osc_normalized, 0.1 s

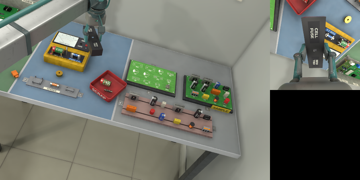R 919 -355 153, 0 0 -100, -50 86 0, 45. Camera 56 -510 895, 66 -7 -75, 16 -96 23

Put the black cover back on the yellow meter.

[-0.028, 0.110, -0.009, 0.000, -0.002, 0.289, 0.19]
